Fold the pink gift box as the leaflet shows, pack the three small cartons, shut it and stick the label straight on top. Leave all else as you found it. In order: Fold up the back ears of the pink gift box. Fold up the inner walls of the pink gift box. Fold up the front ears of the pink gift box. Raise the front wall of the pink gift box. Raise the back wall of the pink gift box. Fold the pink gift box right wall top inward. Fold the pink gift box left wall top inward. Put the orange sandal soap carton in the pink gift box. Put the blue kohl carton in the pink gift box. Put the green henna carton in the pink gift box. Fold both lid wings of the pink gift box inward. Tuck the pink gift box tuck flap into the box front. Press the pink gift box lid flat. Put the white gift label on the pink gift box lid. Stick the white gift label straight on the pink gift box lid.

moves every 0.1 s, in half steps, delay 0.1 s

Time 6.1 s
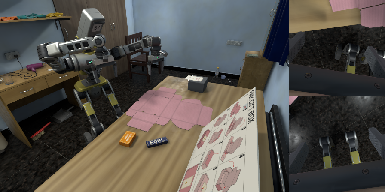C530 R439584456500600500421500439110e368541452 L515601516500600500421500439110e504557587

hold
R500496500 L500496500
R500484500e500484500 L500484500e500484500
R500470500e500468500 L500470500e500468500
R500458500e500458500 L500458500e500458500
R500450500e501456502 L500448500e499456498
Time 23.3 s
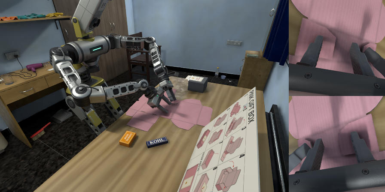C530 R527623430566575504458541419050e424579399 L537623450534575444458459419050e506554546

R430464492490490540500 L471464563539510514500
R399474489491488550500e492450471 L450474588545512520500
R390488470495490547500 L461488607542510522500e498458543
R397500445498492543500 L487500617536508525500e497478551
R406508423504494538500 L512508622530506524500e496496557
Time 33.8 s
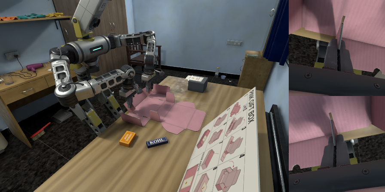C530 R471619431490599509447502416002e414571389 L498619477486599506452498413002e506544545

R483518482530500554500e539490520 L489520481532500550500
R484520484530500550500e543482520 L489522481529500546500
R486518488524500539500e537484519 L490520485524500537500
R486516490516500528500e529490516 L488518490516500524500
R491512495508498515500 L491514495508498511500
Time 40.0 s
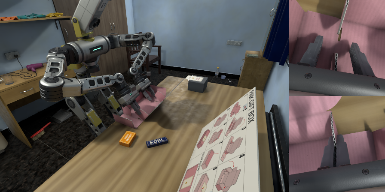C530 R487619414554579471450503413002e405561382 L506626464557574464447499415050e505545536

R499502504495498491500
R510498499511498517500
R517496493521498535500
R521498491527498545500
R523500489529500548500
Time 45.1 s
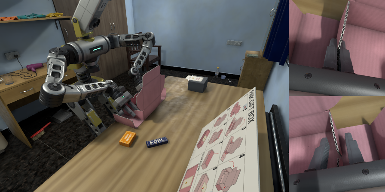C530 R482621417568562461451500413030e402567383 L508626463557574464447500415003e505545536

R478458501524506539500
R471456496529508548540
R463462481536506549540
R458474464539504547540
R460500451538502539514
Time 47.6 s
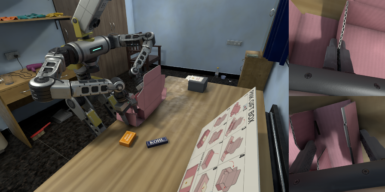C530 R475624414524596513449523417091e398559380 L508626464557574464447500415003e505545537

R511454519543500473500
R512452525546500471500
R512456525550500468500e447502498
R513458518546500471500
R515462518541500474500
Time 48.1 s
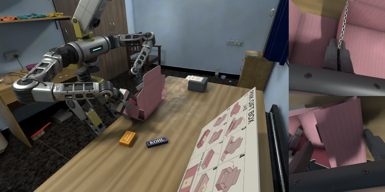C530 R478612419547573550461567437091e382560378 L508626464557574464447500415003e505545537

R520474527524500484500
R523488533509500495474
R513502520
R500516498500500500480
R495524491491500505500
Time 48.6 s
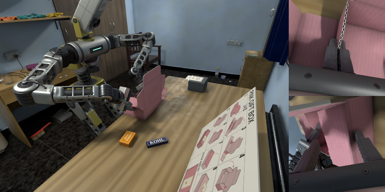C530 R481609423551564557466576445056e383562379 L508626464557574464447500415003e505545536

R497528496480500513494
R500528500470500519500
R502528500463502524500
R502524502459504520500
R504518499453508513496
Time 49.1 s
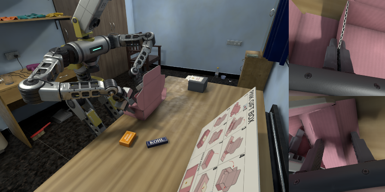C530 R481616423540585535455551427050e392559379 L508626464557574464447500415003e505545536

R504514497452510505500
R504512497453510499497e544488508
R504514497455508497500
R504516497455508495493
R503520493452506491495
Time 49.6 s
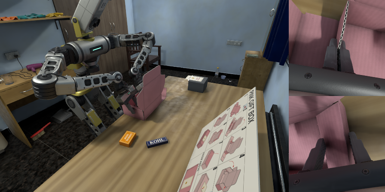C530 R481619422542590492448516416037e404557381 L508626464557574464447500415003e505545536

R503520491452504487490
R502516488463502481500
R500508484478500477485
R495510482490500485500
R496512484497502496491
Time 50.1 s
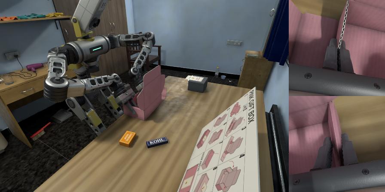C530 R481622420555577467448501415018e408562384 L508626464557574465447500415003e505545536

R496516484
R498518488
R499526490497500505500e507502503
R499534490495500507500
R499538492495502507497
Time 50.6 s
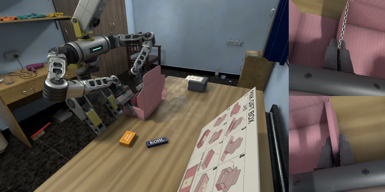C530 R481624420556576465448499415011e407563384 L508626464557574465447500415003e505545536

R497538492495502507500
R497544494493500509500
R497550494494500511500
R497550494
R497548494495502507503
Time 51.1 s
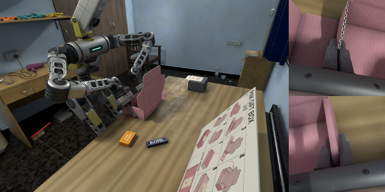C530 R481626419554576463448496415011e409564384 L508626464557574465447500415003e505545536

hold
hold
hold
hold
R503520495501502494500 L500510498500500498528
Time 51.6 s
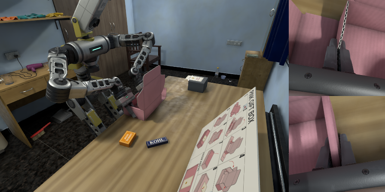C530 R480627419551578464448494415014e410564385 L508626464557574465447500415003e505545536

R503506495506502489500 L500506500
R503502493 L497478505505500507500
L496446513513500518540
R501506494497500494500 L505422521519500532540e502442552
R501508494 L513422534525500547519e505470576
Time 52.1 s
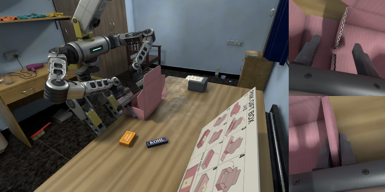C530 R481626419554577466447500415014e407564384 L508616467546584472447500415071e505537542

L532454554522502555500e505498586
L546500568516502556500
L533536548508502543500
L510552515504502524500
L499538496503502510500
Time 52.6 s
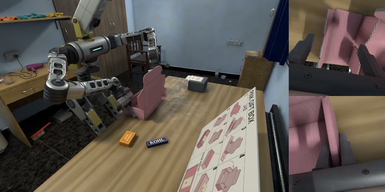C530 R481626419555577466447500415014e407564384 L515615479508598483448490415080e506540557

L499516496
hold
hold
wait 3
L502502498
hold
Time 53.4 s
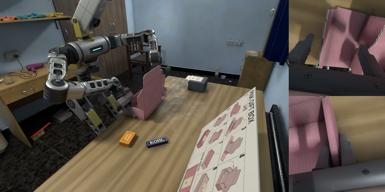C530 R481626419555577466447500415014e407564384 L515618478506599484448490415080e506543555

hold
hold
L499528494
L498552488
L494552485e501518478
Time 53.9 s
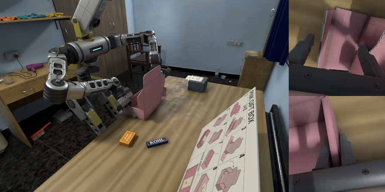C530 R481626419555577466447500415014e407564384 L515623477506599484448490415080e506544555

L491534481
L489516477
L487508478
L484504476
L484502474498500500500
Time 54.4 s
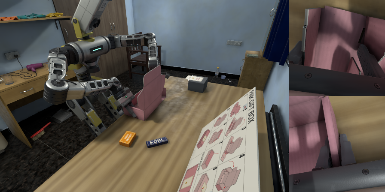C530 R481626419555577466447500415014e407564384 L512629472507599484448490415080e506547548

R499510496500500500500 L485492478491502505500
L487480484483502511500
L490470487474502516500
L488466486467500521509
L487460482461500526500
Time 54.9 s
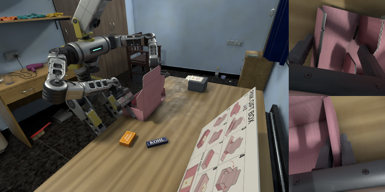C530 R480626418554577466447500415014e406564383 L510623470498595470449473418091e506549554

R502510502 L489456483459500526500
L485452480454502529500
L485454480450502532500e486538557
L491458481452500529500
L489462479459498524500
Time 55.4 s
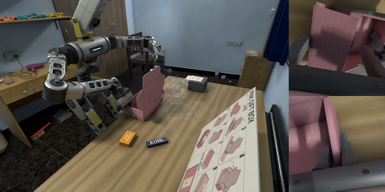C530 R480626418554577466447500415014e406564383 L508611466476573436461432438090e503557569

L481474470476500514500
L478486463491500505475
L489504479
L502518502502500500466
L505524509509500495500
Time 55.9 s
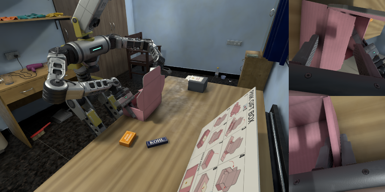C530 R480626418554577466447500415014e406564384 L505609461472564428466424445056e503561569

L503528504521500489494
L500528498530500481500e514458461
L500528498535500477500e515448451
L500524498536496470500
L502518498533492465496
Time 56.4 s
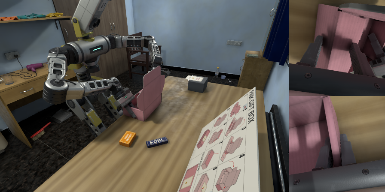C530 R480626419554577466447500415014e407564384 L505616461487585448455448427050e506551559

L504512497526490460500
L504512497520490459497
L504514499516492457500
L506516499514492456495
L509522503513494454500
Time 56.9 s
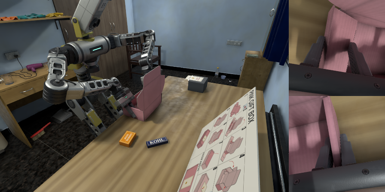C530 R480626419554577466447500415014e407564384 L506619461522591464448480417039e506542547

L510522502511496452487
L513514504500498460500e495508464
L513512506489498469489e498514486
L516512512491498483500
L512514512497500496491
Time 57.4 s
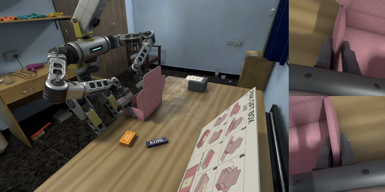C530 R481626419554577466447500415014e407564384 L508621462554576466447500415018e505543537

L512518512
L509520509
L507526507506498501497
L507534505508498499500
L505540505510498499500
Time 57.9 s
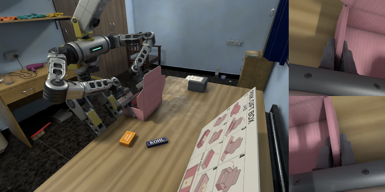C530 R481626419554577466447500415014e407564384 L508623463556575465446500416010e505545538

L505540505
L503542504510498499500
L503548504510498499496
L503546504508500499507
L503546504510498499510
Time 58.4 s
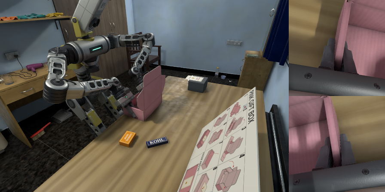C530 R481626419555577466447500415014e407564384 L509625463556576467447503415009e505547536

L505544503510498497503
hold
hold
L506536499
L506536499499498494500
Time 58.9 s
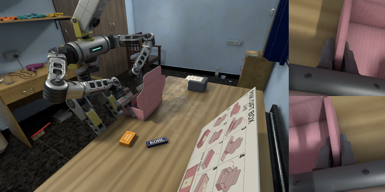C530 R481626419555577466447500415014e407564384 L508627463555578471447506416013e505547535

hold
hold
R500508498500500500494 L506516499491498497495e502510502
R500508498500504500500 L508502499486500500500
R500508500500508498500e511500504 L519498491489508496500
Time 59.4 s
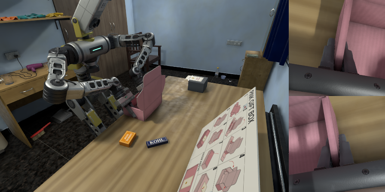C530 R480626419554577466446500416010e407564384 L508627463552579468447500415010e505546537

R500508498500516498500e518504510 L530498481493516493500
R498508498500526500500 L540500470497526494497
R496510499500534502500 L549502460497534494500
R496510503500536502500 L550502454497536496500
R497510505500536502500 L548502454497536496500
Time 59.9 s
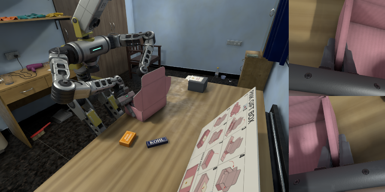C530 R480626419544576453427500432009e414567388 L518626455542578454427500432009e505543539

R499510504500528500500 L539502462495530497500e500508500
R498510502502520502521e520510515 L528502472495520497521e502514500
R500510500502510502500 L516502484497510496500
hold
L502506498496500499500
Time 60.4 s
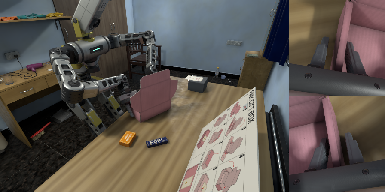C530 R480626420536577447417500445030e419569391 L524626449535578448417501445030e505543537

R500502498 L502502498
R503480493 L505480493
R506458489 L507458491
R505466491 L503462491
hold
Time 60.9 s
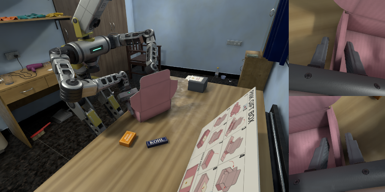C530 R481620418536577447417500444030e419567390 L525620447536577447417500445030e505540538

R502500500
hold
R500500500
hold
R498488500 L500488502
R497462505 L499462504
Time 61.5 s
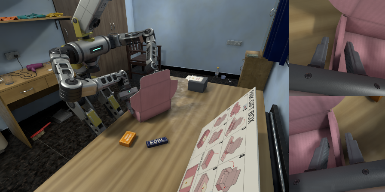C530 R481620418536577447417500444030e419566390 L525620447535577447417500445030e505539538

R491446493499488504500e485462482 L492444515507492507500
R481446468498468510500 L485442533517478518500e492448511
R472456448498446516540 L470452555524472527500e493456523
R469472438499430522540 L454468584524472529500e494460541
R469482438498422525540 L446478601522474525500e494462553
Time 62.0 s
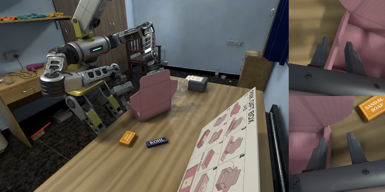C530 R475606409544581461443491418067e400554380 L518605459530589465429496430030e503526544

R471490444498420525500 L445484609519476521500e493470562
R477494451498420525500 L445486609519478519500e492476568
R482496458496420525500 L445488609519480519500e488480569
R487498464496420525500 L445490609517480520500e484484571
R491504469498420527500 L445492609517480520500e483490573
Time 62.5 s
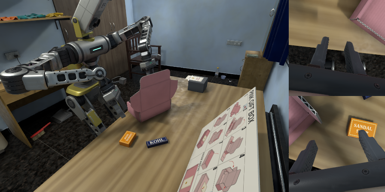C530 R469605397543590489509484402076e379548377 L505601486519597483443497418030e501520559

R496510472498420527500 L453494594517482518500e485496561
R502514473496418525500 L468498569514484514500e488500542
R507520463496418525500 L482500541509490509500e493500523
R512526448498420525500 L492502517
R514526443499434520500 L499502504502498502500
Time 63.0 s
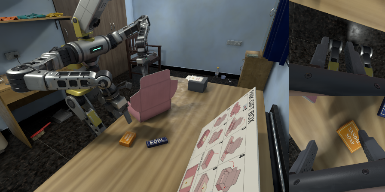C530 R470608387519598511576492436076e386547378 L495600504508600496454500411030e497519573

R510520446498454514500
R506510461497474507500
R503504481
hold
hold
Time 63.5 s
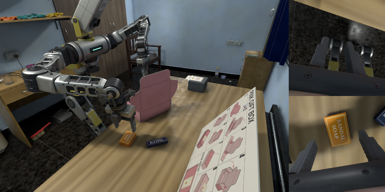C530 R472612377506599515592500462076e397548379 L495600504508600496455500411030e497519573

R502522500500500500497
R502546500500500500496
R502566502500500500497
R502570502
R502556502500500500497
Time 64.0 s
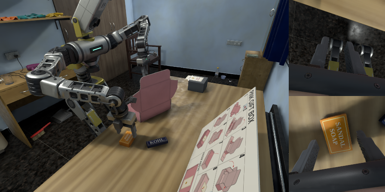C530 R472624378506599515592500462070e399554380 L495600504508600496455500411030e497519573

R500536502
R500516500498502500497
hold
R500500502500500500497
hold
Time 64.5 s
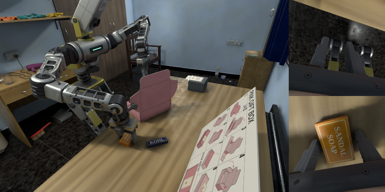C530 R472629378506599514592500461061e400556380 L495600504508600496455500411030e497519573

R500500500500500500497
hold
R500500500500500500497
hold
R500500500500500500497
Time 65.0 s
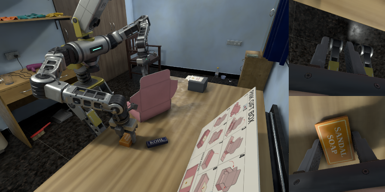C530 R472629378506599514592500461055e400556380 L495600504508600496455500411030e497519573

hold
R500500500500500500497
hold
R500500500500500500497
R500498500
R500486500
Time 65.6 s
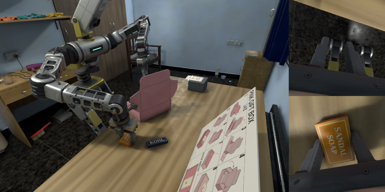C530 R472629378506599514592500461050e400556380 L495600504508600496455500411030e497519573

R500470500500500500496
R500450500500500500508
R500434500
R500432500
R500444500e496474499 Le500502500
